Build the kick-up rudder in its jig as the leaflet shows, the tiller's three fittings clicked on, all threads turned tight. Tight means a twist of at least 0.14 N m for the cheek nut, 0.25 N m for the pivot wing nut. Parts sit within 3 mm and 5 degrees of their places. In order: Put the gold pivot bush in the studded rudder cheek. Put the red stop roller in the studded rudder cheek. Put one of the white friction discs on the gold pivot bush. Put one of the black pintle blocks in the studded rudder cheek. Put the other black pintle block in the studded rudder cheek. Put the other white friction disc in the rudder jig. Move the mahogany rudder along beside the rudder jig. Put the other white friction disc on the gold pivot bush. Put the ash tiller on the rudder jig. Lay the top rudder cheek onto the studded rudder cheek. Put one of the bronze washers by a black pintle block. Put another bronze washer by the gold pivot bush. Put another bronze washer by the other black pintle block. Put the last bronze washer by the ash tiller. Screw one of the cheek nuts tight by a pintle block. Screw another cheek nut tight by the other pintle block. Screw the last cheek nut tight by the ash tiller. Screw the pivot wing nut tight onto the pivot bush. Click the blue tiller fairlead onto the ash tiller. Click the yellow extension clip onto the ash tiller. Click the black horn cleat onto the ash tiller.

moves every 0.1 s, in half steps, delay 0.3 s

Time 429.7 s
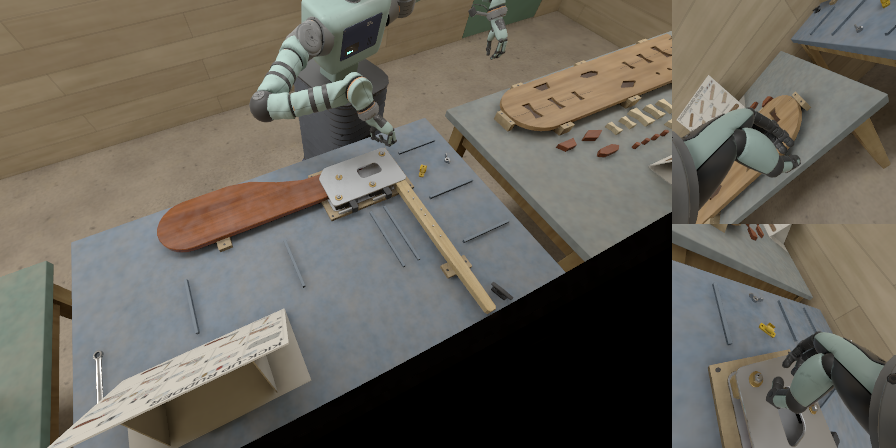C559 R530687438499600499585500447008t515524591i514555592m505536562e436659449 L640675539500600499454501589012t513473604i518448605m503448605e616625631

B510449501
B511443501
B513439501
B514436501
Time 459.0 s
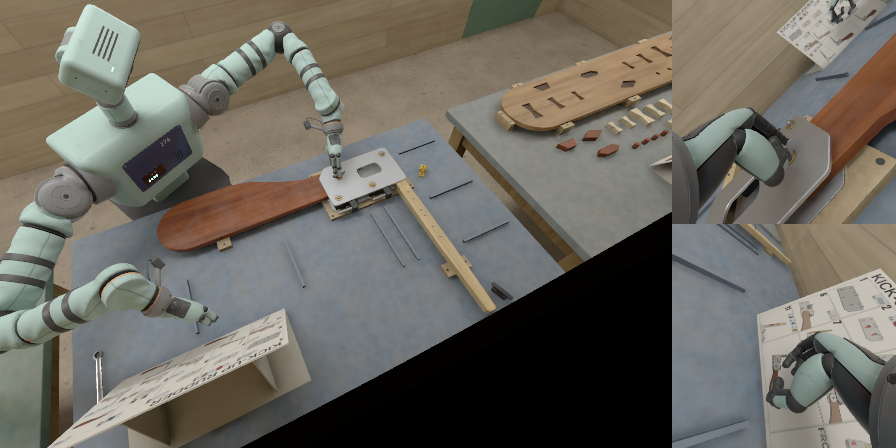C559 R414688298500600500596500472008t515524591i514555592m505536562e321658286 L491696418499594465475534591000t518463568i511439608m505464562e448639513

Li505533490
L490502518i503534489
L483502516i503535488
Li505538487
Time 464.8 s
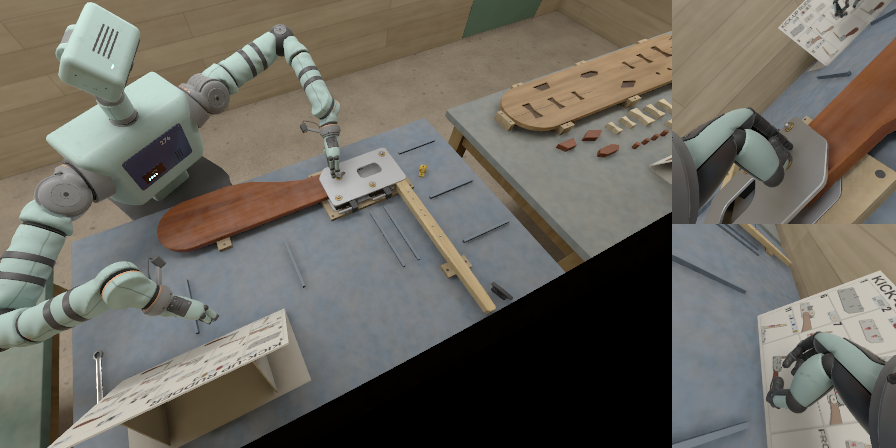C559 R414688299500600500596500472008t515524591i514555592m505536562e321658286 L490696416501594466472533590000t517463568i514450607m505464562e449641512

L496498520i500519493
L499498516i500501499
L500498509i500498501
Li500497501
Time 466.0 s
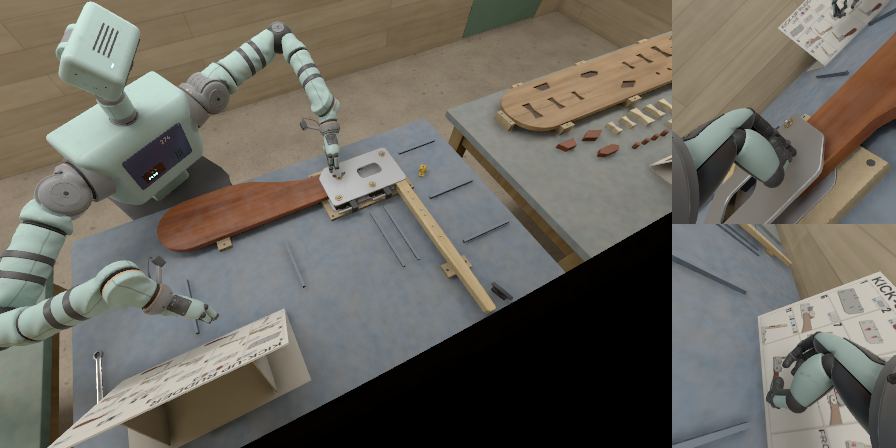C559 R414688299500600500596500472008t515524591i514555592m505536562e321659286 L490696419501594466472533590000t517463568i515462604m505464562e447640514

L495496504
hold
hold
hold
L498488501
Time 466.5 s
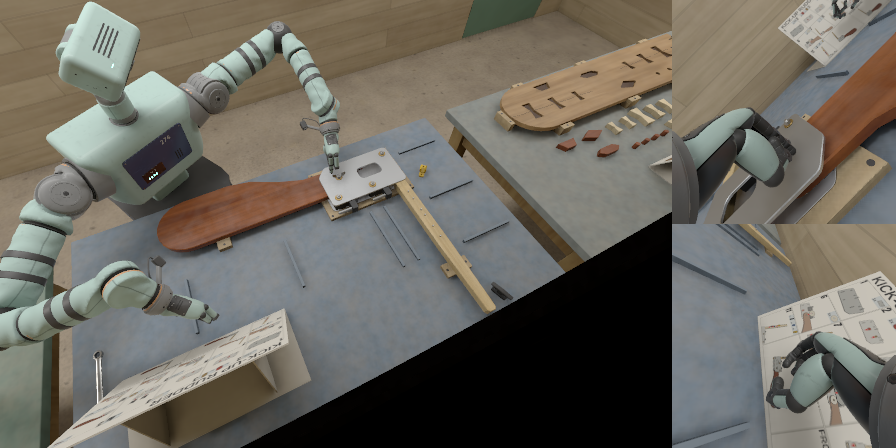C559 R414688299500600500596500472008t515524591i514555592m505536562e321659286 L489696419501594466472533590000t517463568i515460605m505464562e447639514

L498478501
L499472498
L501472493
L504478480
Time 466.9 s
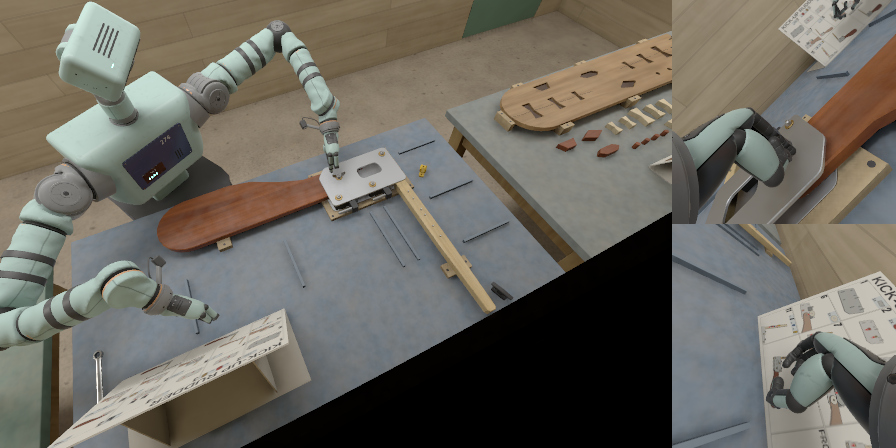C559 R414688299500600500596500472008t515524591i514555592m505536562e321659286 L490693419501594466472533590000t517463568i515460605m505464562e447638514

L507486473
L508492474
L504496480
L499496489
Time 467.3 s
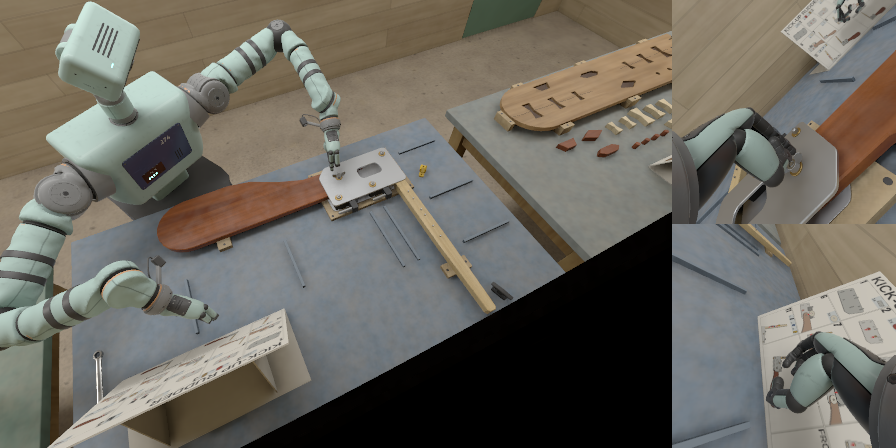C559 R414688299500600500596500472008t515524591i514555592m505536562e321659286 L491690415501594466472533590000t517463568i515460605m505464562e449639512

L498496496
hold
hold
hold
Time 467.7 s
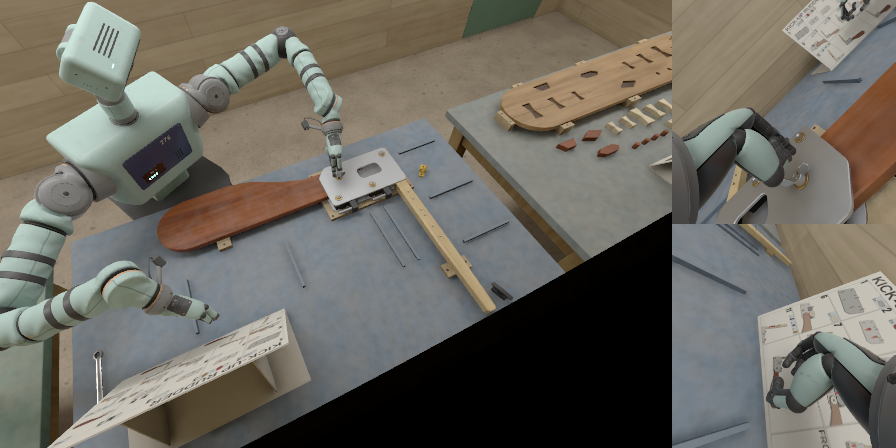C559 R414688299500600500596500472008t515524591i514555592m505536562e321658286 L492690412501594466472533590000t517463568i515460605m505464562e451642510

L500512500
L500526500500502500500
L500526500
L499520503
L497510508
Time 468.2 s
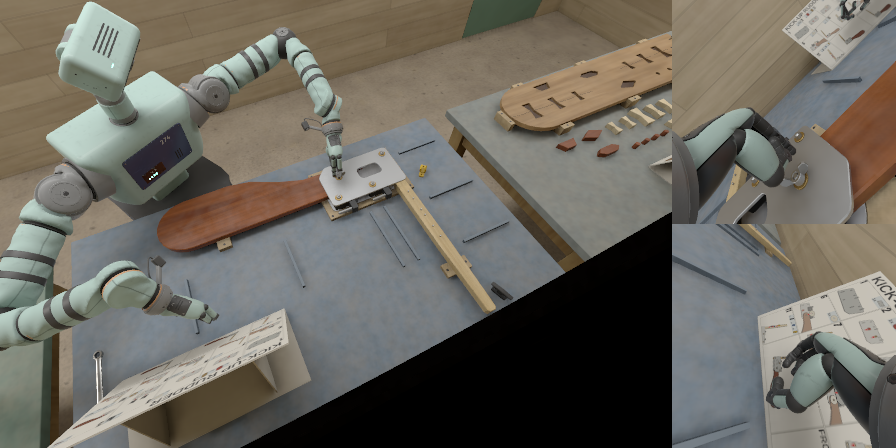C559 R414688299500600500596500472008t515524591i514555592m505536562e321659286 L492693412500594466472533590000t517463568i515460605m505464562e452645510

L494500511
L493496514
L494496516
L493496519i500502499
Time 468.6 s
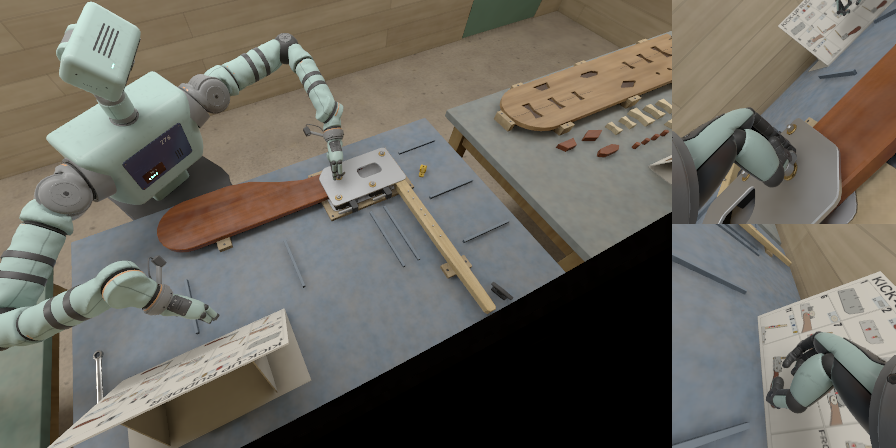C559 R414688299500600500596500472008t515524591i514555592m505536562e321658286 L492696412500594466473533590000t517463568i515460605m505464562e451646511

L494496520
L494496520i500505499
L496496520i501509498
L497496517i501513497
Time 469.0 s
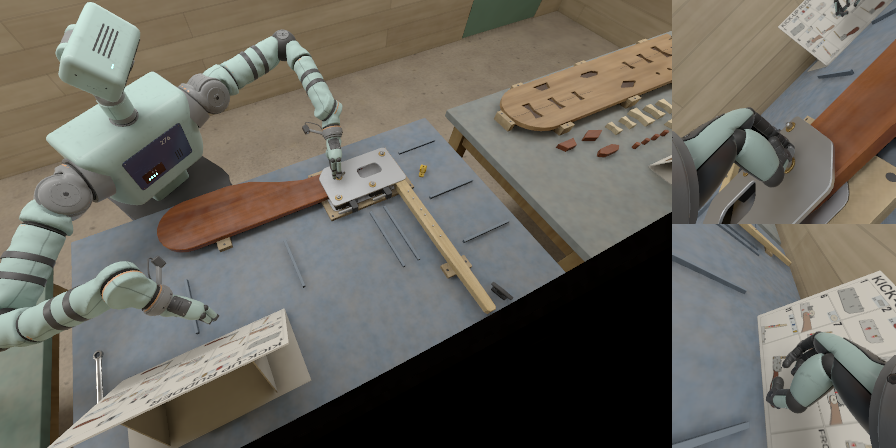C559 R414688299500600500596500472008t515524591i514555592m505536562e321658286 L491696415500594466472533590000t517463568i514452607m505464562e449644512

L496496515i502517496
L498498514i502519495e498494501
L498498514i503521495
Li503523494
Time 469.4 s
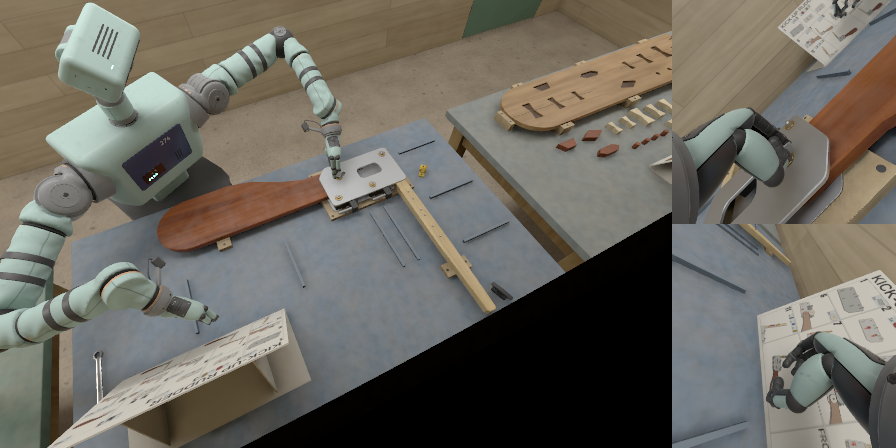C559 R414688299500600500596500472008t515524591i514555592m505536562e321658286 L491696417500594466473533590000t517463568i512444608m505464562e448642513

Li504525493
Li505527492
Li505529491
Li505530490
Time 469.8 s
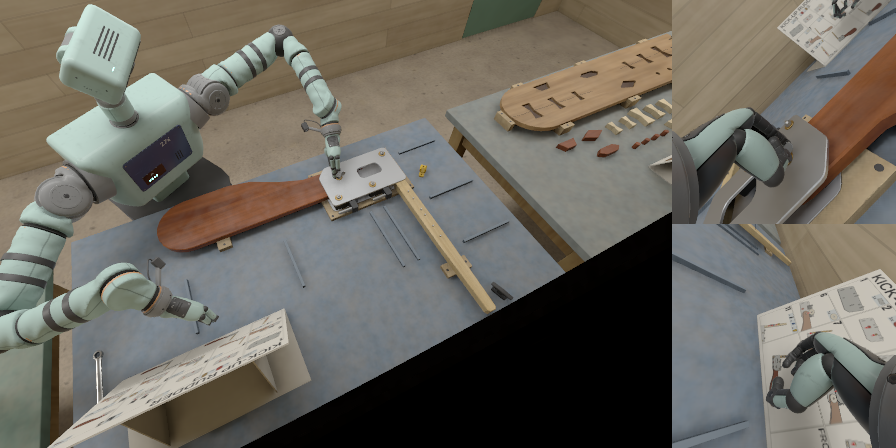C559 R414688299500600500596500472008t515524591i514555592m505536562e321658286 L490696417500594466473533590000t517463568i512444608m505464562e448641513

L498498519i506531489
L496498524i506533488
L494498525i506534487
L496498524i507536486
L496498524i507537486
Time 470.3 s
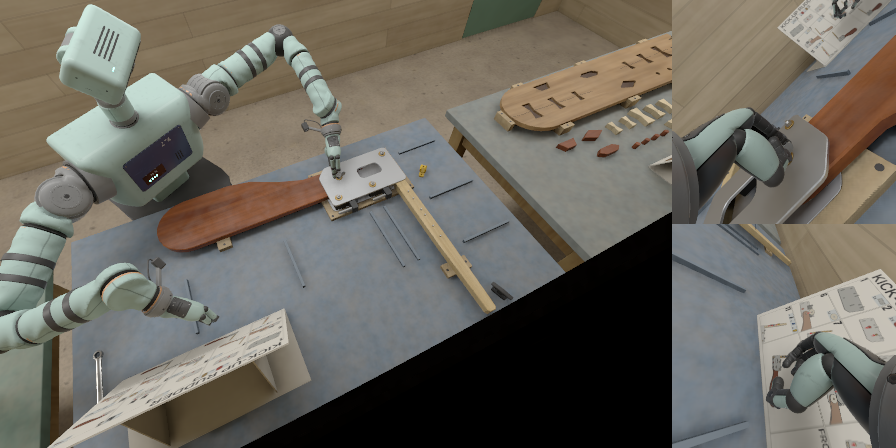C559 R414688298500600500596500472008t515524591i514555592m505536562e321658286 L490696417500594466473533590000t517463568i512444608m505464562e447641513

L497498523
hold
hold
hold
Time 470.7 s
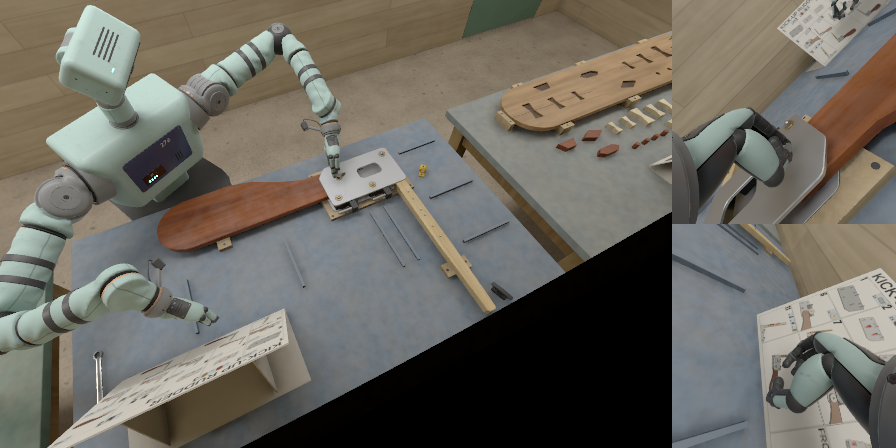C559 R414688298500600500596500472008t515524591i514555592m505536562e321658286 L490696418500594466473533590000t517463568i512443608m505464562e447640514

L502500505i508540485
L506498489i508539485
L509498481i508536485
L508496479i507530485
L503486488i507525485
